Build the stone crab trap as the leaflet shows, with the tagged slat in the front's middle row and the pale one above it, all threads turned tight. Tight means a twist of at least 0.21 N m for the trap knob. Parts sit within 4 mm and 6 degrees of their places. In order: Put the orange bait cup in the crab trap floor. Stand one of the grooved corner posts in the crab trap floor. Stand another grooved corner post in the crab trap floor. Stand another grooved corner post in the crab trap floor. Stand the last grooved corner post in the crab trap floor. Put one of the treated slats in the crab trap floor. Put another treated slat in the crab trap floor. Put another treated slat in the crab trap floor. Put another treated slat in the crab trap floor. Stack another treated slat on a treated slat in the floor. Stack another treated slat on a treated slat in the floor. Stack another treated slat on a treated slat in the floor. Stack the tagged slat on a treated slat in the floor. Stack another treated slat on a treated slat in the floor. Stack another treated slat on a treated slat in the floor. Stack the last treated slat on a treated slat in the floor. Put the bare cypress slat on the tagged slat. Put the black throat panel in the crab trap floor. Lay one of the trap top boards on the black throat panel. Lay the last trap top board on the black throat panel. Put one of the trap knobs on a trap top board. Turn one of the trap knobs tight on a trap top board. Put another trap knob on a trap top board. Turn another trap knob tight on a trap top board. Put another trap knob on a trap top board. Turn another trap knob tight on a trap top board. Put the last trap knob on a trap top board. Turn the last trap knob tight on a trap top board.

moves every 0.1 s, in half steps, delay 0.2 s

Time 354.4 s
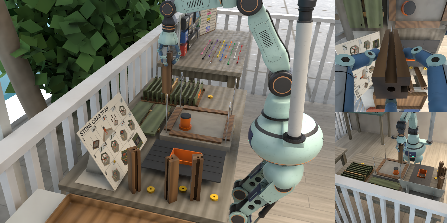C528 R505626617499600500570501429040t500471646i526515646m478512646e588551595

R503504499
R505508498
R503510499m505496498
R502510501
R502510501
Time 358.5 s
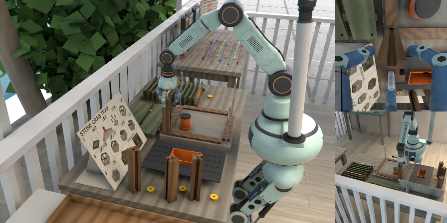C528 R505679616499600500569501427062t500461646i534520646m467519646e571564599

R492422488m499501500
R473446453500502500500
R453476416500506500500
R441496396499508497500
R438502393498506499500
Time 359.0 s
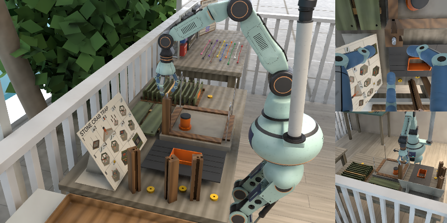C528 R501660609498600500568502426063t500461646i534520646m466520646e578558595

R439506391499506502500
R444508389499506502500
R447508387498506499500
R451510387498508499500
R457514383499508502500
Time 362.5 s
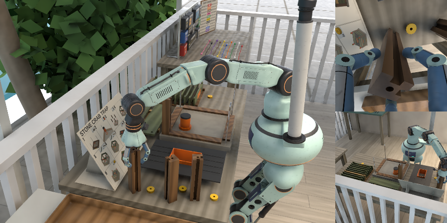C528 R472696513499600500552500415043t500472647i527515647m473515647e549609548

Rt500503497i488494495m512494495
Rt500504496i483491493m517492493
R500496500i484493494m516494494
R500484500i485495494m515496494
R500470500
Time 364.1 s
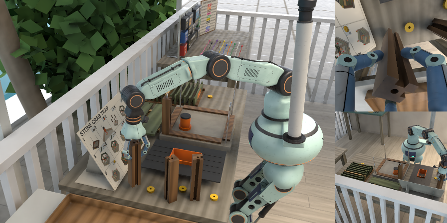C528 R472687514499600500551500414038t500477645i526513646m475513646e550604550

R497436608500514500500
R499440609501514498500t500503499m517497494
R498438611501514498500i484497494
R498438613501514498500
R498440613500514500500m517497494
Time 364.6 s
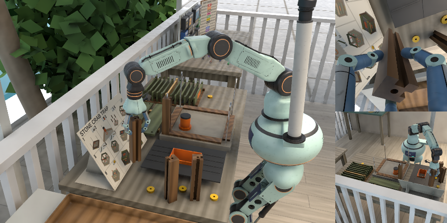C528 R472671540499600499541500409038t500477645i526513646m475513646e553587564

R498442611500514500500
R499442609500512500500
R500442611501512498500t500502499m517498494
R504444613501514498500i483497494
R509446611500514500500
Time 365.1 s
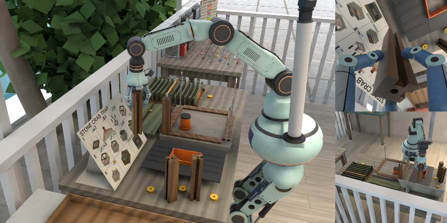C528 R471655570499600498529499404038t500477645i526514646m475514646e557578579

R516448613500514500500m516498494
R523452614500514500500i483498494
R531454615500516500500
R536458612501516498500t500501500
R543462611501514498500
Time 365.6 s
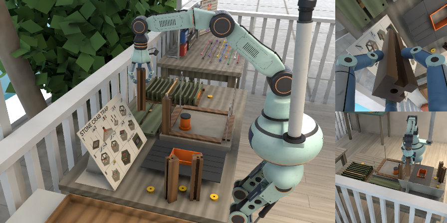C528 R474641601499600498516498401038t500477645i526514646m475514646e561573593

R548468610500514500500
R555470609500514500500
R560472606501514498500
R563474603501514498500
R566478602500514500500
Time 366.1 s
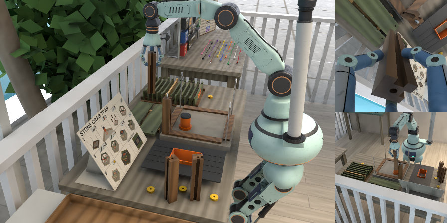C528 R487631632498600497502497400038t500477645i525514646m475514646e569568605

R569480604500514500500
R569480604501514498500
R566480600501514498500
R568480603501514498500
R569482604501514498500
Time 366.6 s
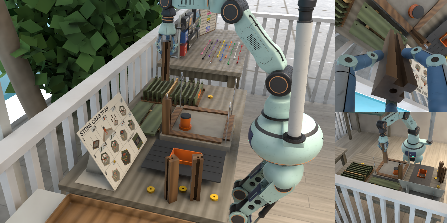C528 R505625661498600497489497401038t500477645i525514646m475514646e578564616

R568486601500516500500
R562494590500514500500
R550504577501512498500
R528522545
R508534512
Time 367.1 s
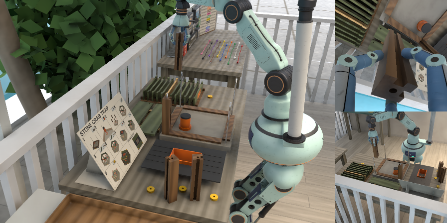C528 R523621688498600496475496403038t500477645i525514646m475514646e584567629

R501524498
hold
hold
hold
hold
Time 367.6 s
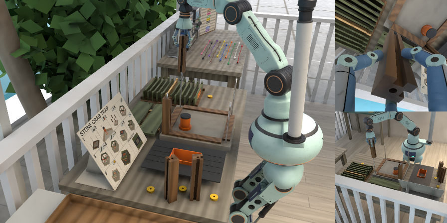C528 R527627694499600497472497404038t500477645i525514646m475514646e585569631

R501500503
R503502508
R504504512
R502504511
R502506505
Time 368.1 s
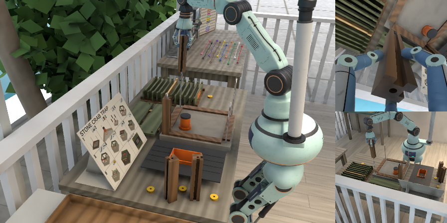C528 R527627695499600497472497404038t500477645i525514646m475514646e585569632

R500510500
R500510500
R500510500
hold
hold
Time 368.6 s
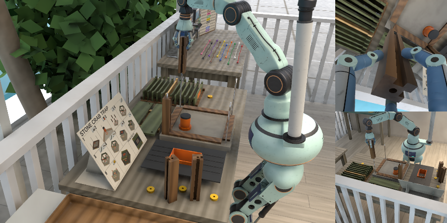C528 R528629697499600497472497404038t500477645i525514646m475514646e585570633

hold
R498502493504502500500
R499508487509504499500t500501500
R498518489m517497494
R500532494504502500500
R500548500
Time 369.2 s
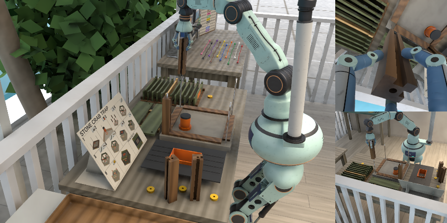C528 R527631695499600500471500404038t500477645i525514646m475514646e585568630

R500558500
R500574500
R500584500
R500592500
R499592502
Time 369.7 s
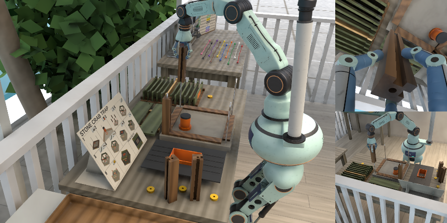C528 R527645695500600502470502405038t500476646i525514646m475514646e585568630

R499592502
R500592500
R500582500i483497494
R500568500
R500552500
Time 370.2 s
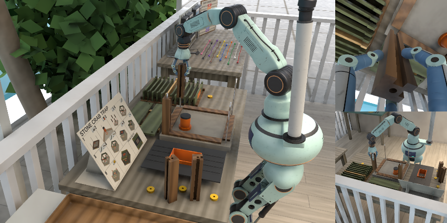C528 R527671695500600502470502405038t500477646i525514646m475514646e580575634

R500536500
R500528500
R500528500i488497496m512497496
R500516500t500500499i495499499m504499499
Rt500499500i501501500m499501500
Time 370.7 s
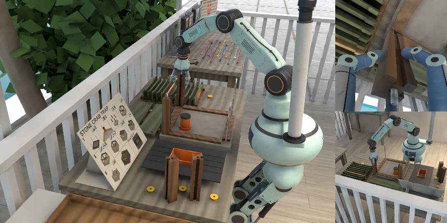C528 R527685695500600502470502405038t500477646i525514646m475514646e578581637

Rt500497500i503502500m497502500
Rt500495501i504503500m496503500
Rt500487501i509506500m491506500
Rt500488501i506504500m493504500
Ri503502500m497502500
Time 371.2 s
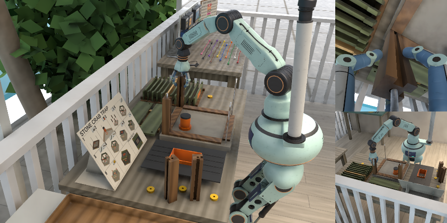C528 R527687695500600502470502405045t500474646i528516646m472516646e577582638

Rt500496500
hold
hold
hold
R500474500
R500444500
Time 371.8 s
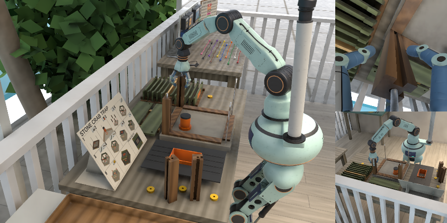C528 R527687695500600502470502405062t500461646i534519646m466519646e577582638

R502424501
R500414500
R499412497
R499416487m499500500
R496438445498502499500
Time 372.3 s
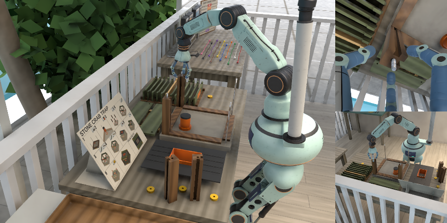C528 R527669695499600502470502405062t500461646i534519646m466519646e580575634

R491464400498504499500
R487482377
R489494372498504499500
R489500374498504499500
R488502375
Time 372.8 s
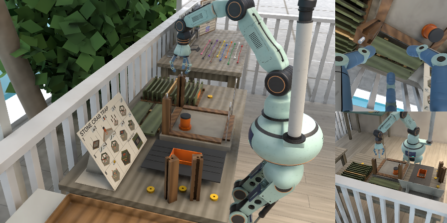C528 R525657673499600502468502405062t500461646i534519646m466519646e585562621

R489504372498504499500
R489506372
R489506374498502499500
R489506372498504499500
R488506375
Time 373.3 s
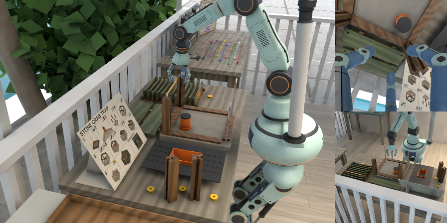C528 R522658638500600502465502406062t500461646i534519646m466519646e589553604

R489506374497504501500
R489506374
R489506374498504499500
R487506371498504499500
R487506371
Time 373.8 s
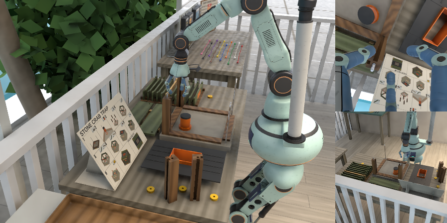C528 R519660603499600502461502408062t500461646i534519646m466519646e591549592

R488506375497504501500
R487506373
R487506373498504499500
R487506371
R487508371497502501500
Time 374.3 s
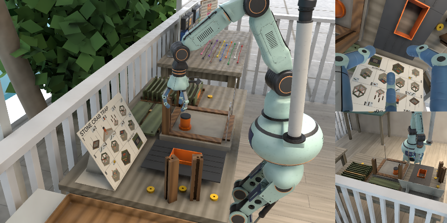C528 R516661568499600502458502409062t500461646i534519646m466519646e588550581

R487508371497504501500
R486508375
R487510373497504501500
R487514373497504501500
R489520374497504501500
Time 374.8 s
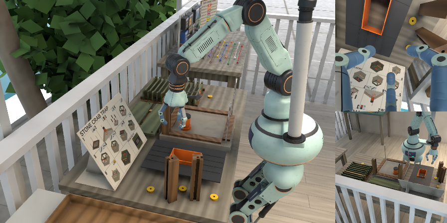C528 R513663533499600502455501411062t500461646i534519646m466519646e581556567

R488530382
R490542398497504501500
R494550438
R496550477
R497530497
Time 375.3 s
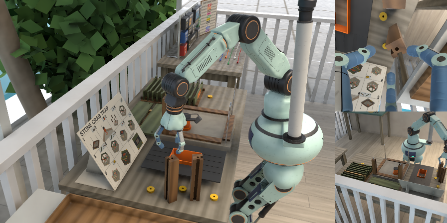C528 R511671501499600501452501412062t500461646i534519646m466519646e573569549

hold
R500500500
hold
R500504500
R503516499
R503530499
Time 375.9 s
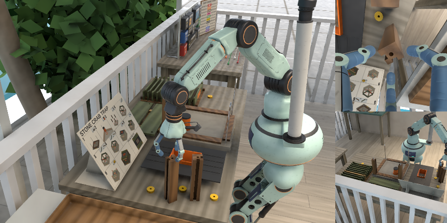C528 R510677500499600500452500412062t500461646i534519646m466519646e571572546

R503548499
R500562500
R500558500
R502546501
R502534501
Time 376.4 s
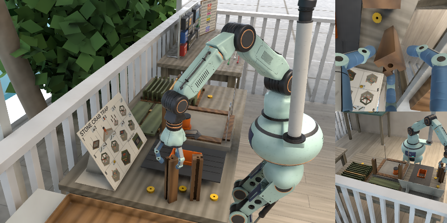C528 R511687500499600500452500412062t500461646i534519646m466519646e568577544

R502528501
R500514500
hold
R500500500
Rt500512500i490494500m510495500
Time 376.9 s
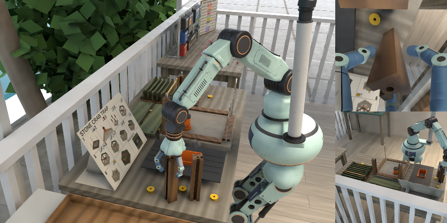C528 R511696500499600500452500412062t500461646i534519646m466519646e566581543

hold
Rt500512500i490494500m510494500
Rt500503500i489494500m507496500
Rt500502499i498499499m503498499
Rt500507497i495497497m508494496
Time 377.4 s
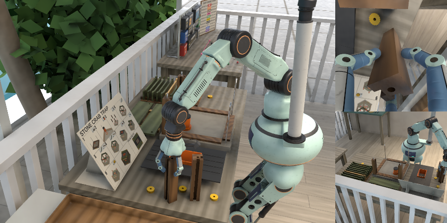C528 R511695500499600500452500412042t500471647i524514647m473516647e566581543

Rt500510496i494497496m510493495
Ri493496497
R500492500t500510497i492495497m511491496
R500476500t500511496i490495496m512490495
R500466500i490494495
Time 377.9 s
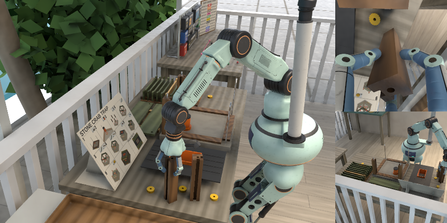C528 R511696500499600500452500412040t500472646i522513646m475516646e566581543

R500462500m512489494
R500472500t500511496
Ri491495496
hold
R498498499
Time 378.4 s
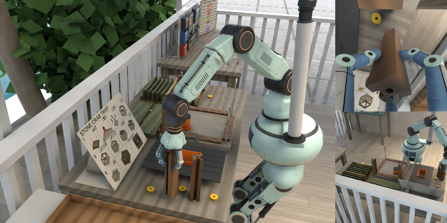C528 R511688500499600500452500412039t500472646i521512645m474516646e568577544

hold
R500484500
R500458500
R500424500
R500396500
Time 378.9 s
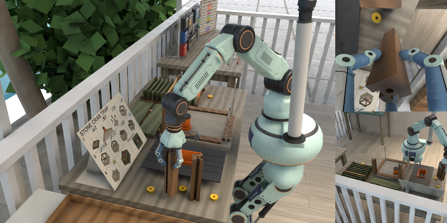C528 R511685500499600500452500412039t500472646i521512645m474515646e568576544

R500378500
R500374500501502498500
R498372499
R498374499i492495497m512488494
R500394500
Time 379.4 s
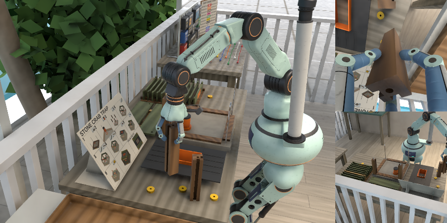C528 R511655500499600500451500413039t500472646i521512645m474515646e576566549

R500420500
R500452500
hold
R500496500
hold
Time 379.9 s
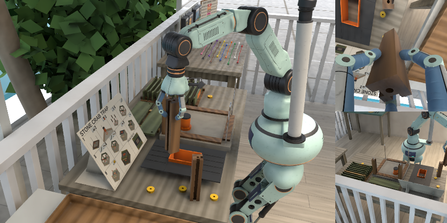C528 R511633500499600500451500413039t500472646i521512645m474515646e580562552

hold
B496499500
B487496500
B473492500
B460488500
B451486500
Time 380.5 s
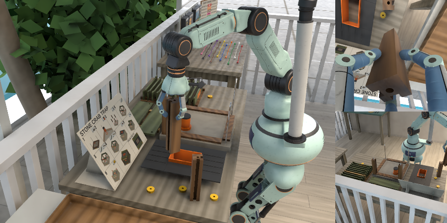C528 R512634500500600501451500413039t500472646i521512645m474515646e582562552

Ri493495497m512488494 B445485500
B443484499
B447485499
B453486500
B463489500
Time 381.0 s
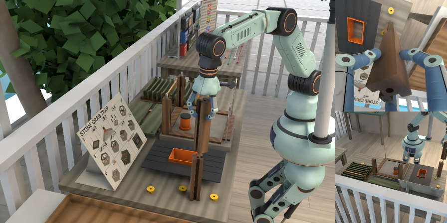C528 R541633500499600501451500413039t500472646i521512645m474515646e610562552

B477493500
B491498500
hold
hold
Ri494495498
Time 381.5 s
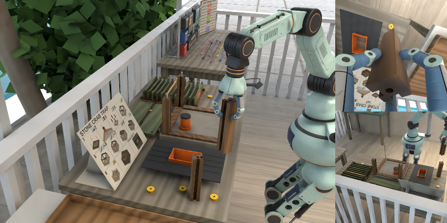C528 R560633500499600500451500413039t500472646i521512645m474515646e628562552

hold
hold
hold
hold
R500486523500508500500
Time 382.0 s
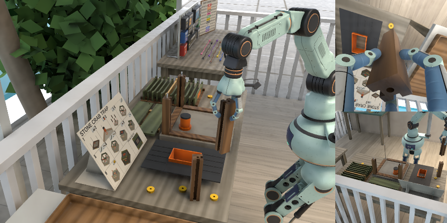C528 R559633500499600500451500413039t500472646i522512646m474515646e628562552

R502472550500514500500
R502466584500520500500
R501468610500526500500
R503470621503528499500
R508474623503528499500
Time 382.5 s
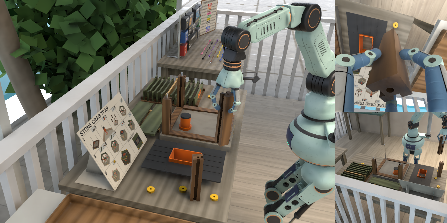C528 R559629510499600500443500418039t500472646i522512646m474515646e631557558

R517476624503528499500
R523478624502530501500
R531482621502528501500t500512496i494496498m512487494
R538486619503528499500
R545488618503528499500
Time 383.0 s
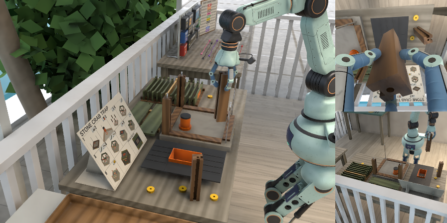C528 R562622544499600501423500437039t500472646i522512646m474515646e643548575

R547490617503528499500
R551494614503528499500
R551496612503528499500
R548504604503528499500
R539514583503524499500
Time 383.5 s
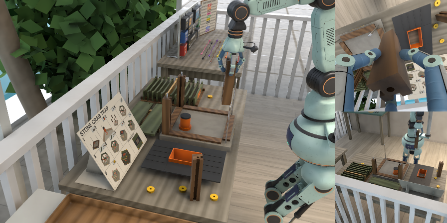C528 R574619577499600501409500459039t500471646i522512646m474515646e659541584

R522528549503514499500
R507536516
R500526500
hold
R500500500i495496498
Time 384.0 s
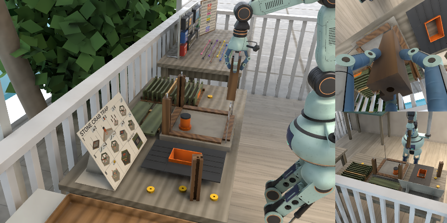C528 R582625595500600502403501475039t500471646i522512646m474515646e666540586

hold
hold
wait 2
R498498499
hold
hold
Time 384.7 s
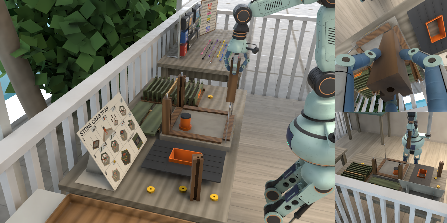C528 R582626595500600503403501475039t500471646i522512646m474515646e665540586

hold
R501502498
R502504494
R503504493
R501504492
R500506494
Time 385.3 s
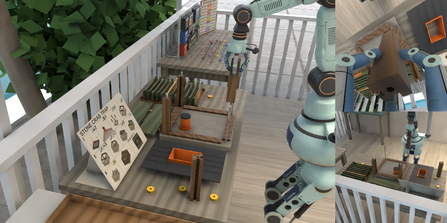C528 R582627594500600503403501475039t500471646i522512646m474515646e665540586

R501510498
R500510500i496496498
R500508500
R500506500
hold
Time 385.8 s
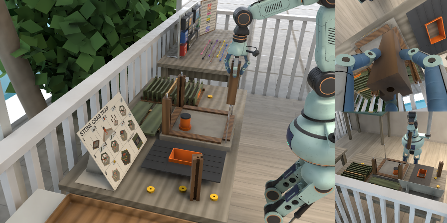C528 R582629593500600503403501475039t500471646i522512646m474515646e665540586

hold
hold
R500504506496500500500
R500510511493500502500
R501524509496500500500
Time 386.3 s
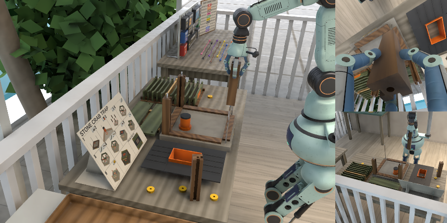C528 R582630593500600502403501475040t500471646i522512646m474515646e664540586

R501538503
R500552500
R500564500
R500574500
R503584499
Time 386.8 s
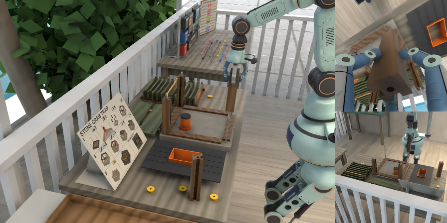C528 R582640594500600499403500475040t500471646i522512646m474515646e661541586

R503588499
R503590499
R501590498
R501588498
R501578498
